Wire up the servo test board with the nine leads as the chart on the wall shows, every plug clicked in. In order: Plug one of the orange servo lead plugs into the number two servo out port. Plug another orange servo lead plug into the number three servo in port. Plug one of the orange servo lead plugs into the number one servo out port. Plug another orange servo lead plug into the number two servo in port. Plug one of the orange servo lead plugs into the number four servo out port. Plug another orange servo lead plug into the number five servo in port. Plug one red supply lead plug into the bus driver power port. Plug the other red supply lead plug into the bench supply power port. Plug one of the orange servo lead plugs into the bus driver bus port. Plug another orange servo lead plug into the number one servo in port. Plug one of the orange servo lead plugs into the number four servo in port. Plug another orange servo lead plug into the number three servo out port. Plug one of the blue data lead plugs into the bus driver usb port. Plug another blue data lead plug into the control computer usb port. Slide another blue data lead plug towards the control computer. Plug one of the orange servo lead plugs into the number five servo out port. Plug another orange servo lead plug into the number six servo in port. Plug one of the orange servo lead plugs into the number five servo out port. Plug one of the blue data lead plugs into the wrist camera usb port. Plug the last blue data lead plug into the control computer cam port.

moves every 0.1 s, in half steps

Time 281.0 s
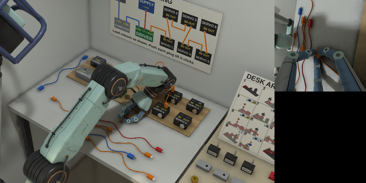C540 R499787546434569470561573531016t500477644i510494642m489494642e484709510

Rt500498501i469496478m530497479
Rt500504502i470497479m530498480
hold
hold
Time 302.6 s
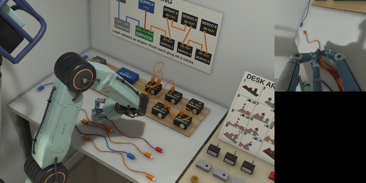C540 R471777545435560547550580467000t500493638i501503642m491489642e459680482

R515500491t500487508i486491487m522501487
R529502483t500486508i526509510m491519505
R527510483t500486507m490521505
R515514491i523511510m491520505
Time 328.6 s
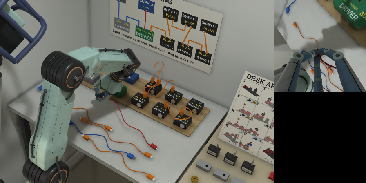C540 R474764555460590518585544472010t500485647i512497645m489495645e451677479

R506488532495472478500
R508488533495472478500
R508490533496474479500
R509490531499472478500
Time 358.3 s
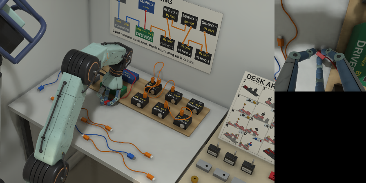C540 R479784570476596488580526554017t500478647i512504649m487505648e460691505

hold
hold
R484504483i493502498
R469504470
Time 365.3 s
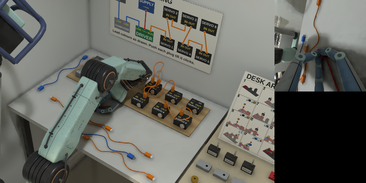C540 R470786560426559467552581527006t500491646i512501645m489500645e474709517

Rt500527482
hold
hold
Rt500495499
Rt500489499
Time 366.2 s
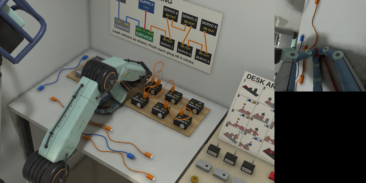C540 R470787560427559467553580527017t500478644i512493643m489491643e475709517

hold
hold
hold
hold
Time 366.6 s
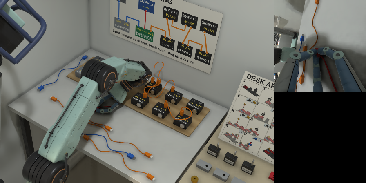C540 R470787560427559467553580527015t500481646i512493643m489492643e474709517

R498492499
R498482499
R500472500
R502468501m533496476
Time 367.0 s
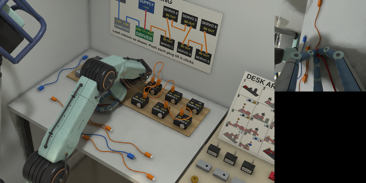C540 R470783560427560467553580527013t500482646i512495644m489493643e474708516

R502464501
R500464500
R500478500
R500492500500500500500
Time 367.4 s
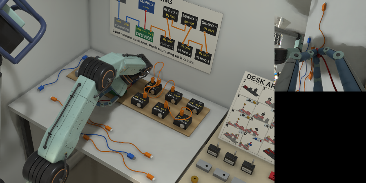C540 R470777560427560467553580527013t500482646i512495644m489493643e473705515

hold
hold
R503478502505488491500
R507456504510476483500
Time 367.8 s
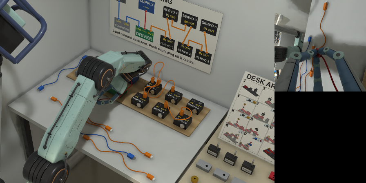C540 R471774560432564464555577533013t500482646i512495644m489493643e472704514

R512450507513470480500
R521454508515470479500
R528458512516470482500
R528458515516470482500
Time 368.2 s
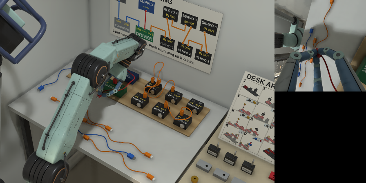C540 R476764562451577459556564553013t500482646i512495644m489493643e467700513

R531464519518470483500
R532466520519470484500
R534470521518470485500
R533472523518470485500
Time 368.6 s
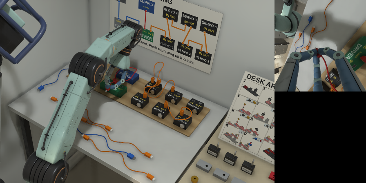C540 R484757566470587462548549573013t500482646i512495644m489493643e465699513

R533474527520472486500
R532474531523470489500
R531478533522470490500
R530482535522472490500
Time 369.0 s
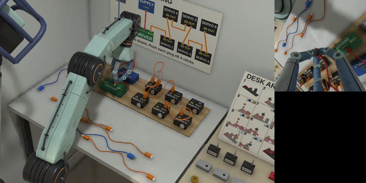C540 R492752573485595472534532589013t500482646i512495644m489493643e464699513

R529486537524472491500
R528486538525470494500
R526488542525470494500
R525490543526470495500
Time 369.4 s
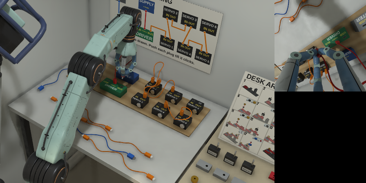C540 R498750582494599487514514598013t500482646i512495644m489493643e464699513

R522494544525472497500
R521496546526472500500
R517500548525470501500
R515502549525470501500
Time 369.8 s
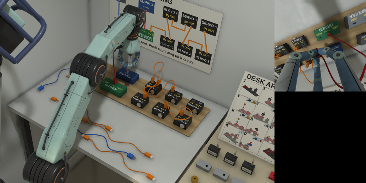C540 R502749593496600504491495600013t500482646i512495644m489493643e465701514

R513504548527472502500
R513508548526472504500
R510512548525472506500
R508516549525470508500
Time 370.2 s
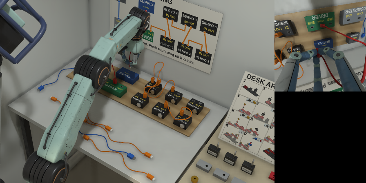C540 R505751604490597521471477593013t500482646i512495644m489493643e469704516

R506520548525470508500
R504524547524470510500
R501530540523472512500
R500534538522472514500
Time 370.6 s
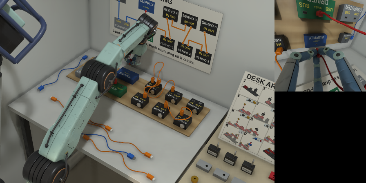C540 R505756614476591534454459579013t500482646i512495644m489493643e474711520

R499540532522472514500
R502544524519474514500
R501540514513482510500
R499534509
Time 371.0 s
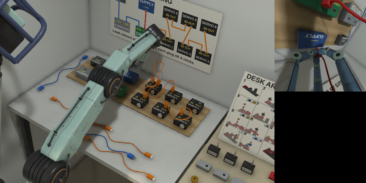C540 R505765619463585538446447565013t500482646i512495644m489493643e479720523

R499518502
hold
hold
hold
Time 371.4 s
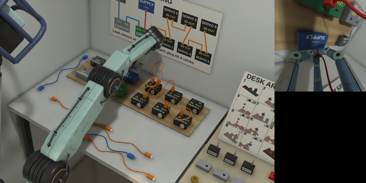C540 R504766619463585539446447565013t500482646i512495644m489493643e479720523

R499506502504504498500
R496512502506506494500
R496510500505504496500
R500508500
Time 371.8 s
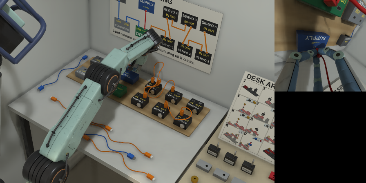C540 R504768619466584542447446565013t500482646i512495644m489493643e477715521

R503510499
R500510500
R498508499
R500508500
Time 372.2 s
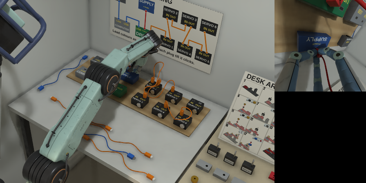C540 R504770619467584542447446565013t500483646i512495644m489493643e477715521

R500508500
hold
hold
R499512502
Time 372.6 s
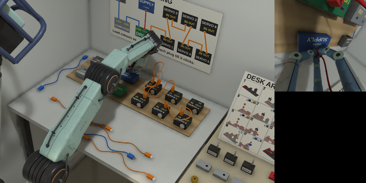C540 R504770619467584542447446565013t500483646i512495644m489494643e477715521

R499518502
R499522502
R499522502
R499520502
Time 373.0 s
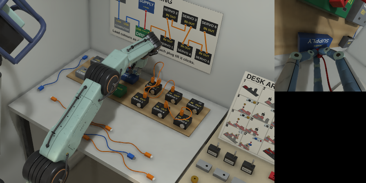C540 R504772619467584543447446565012t500483645i512496644m489494643e477715521

hold
hold
R501508503t500501500i483495490m517495490
R501506503t500499500i499500500m501500500
R499504502t500498500i501501500m498501500
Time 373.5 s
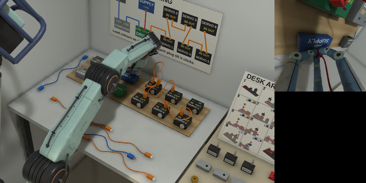C540 R504772619467584542447446565013t500483646i513496644m489494644e477715521

Rt500496500i503502500m497502500
R500502500t500489500i510510500m489510501
R501500498t500489501i512512501m486513502
R506496494i507513502m491515502
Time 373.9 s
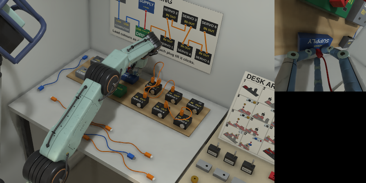C540 R504772619466584542447446565028t500476645i521504645m480502645e477715521

R508494491t500493502i502509502m497510502
R512492484t500493502m501506501
R515486479
R514470478498504499500i499501500
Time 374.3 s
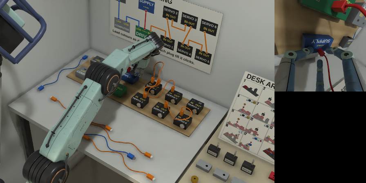C540 R507770616466584542447446565040t500469647i523512647m477512646e478713519

R507456481495508497500t500504500
R500452481490516494500t500506500
R494456480485524491500
R487458478481528489500
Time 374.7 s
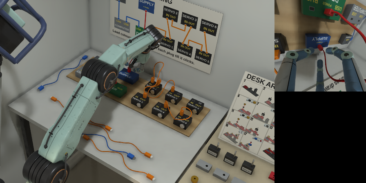C540 R507761611475588540453453575037t500473647i523513647m477512646e474706515

R483460478480530490500
R479466478479530492500
R474470477478530494500
R470474477480530495500
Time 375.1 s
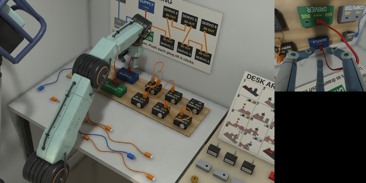C540 R503753606488595530469468589036t500474647i523513647m477512646e467700512

R466480475480530495500
R463486475479528496500
R462494477478528498500
R461506479477530500500
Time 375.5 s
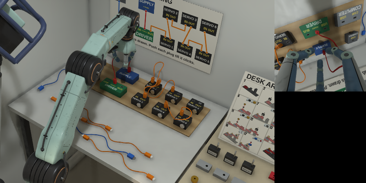C540 R496750600496598517490482598036t500474647i522513647m477512646e462696511

R463516480478530501500
R470528484478530501500
R477536488480528502500
R485538493486518503500
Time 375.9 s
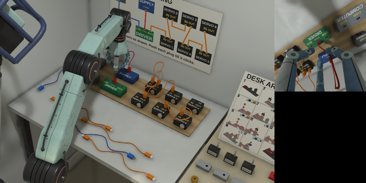C540 R489756596498600503512498599036t500474647i522513647m477512646e460698514

R492532498
R498518499
R500506500500500500500
R500500500
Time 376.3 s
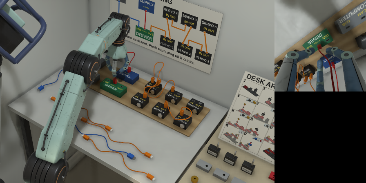C540 R488760596497600500515500599036t500474647i522513647m477512646e460699515

hold
R500502500
R500512500
R498522499
R498528499
